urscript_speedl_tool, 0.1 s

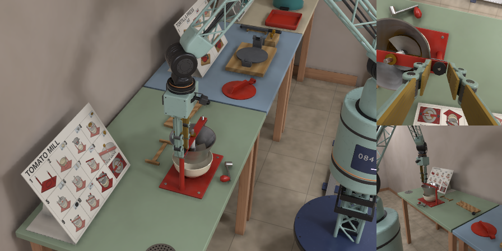R -21 1065 1342, 0 100 0, -32 0 -95, 38. Base. Camera 1270, 0 59 81, 100 0 0

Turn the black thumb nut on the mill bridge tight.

speedl(in_tool([0.000, 0.000, 0.000, 0.00, 0.00, -0.05]), a=5)
rq_move(200)
set_base([0.000, 0.000, 0.00])
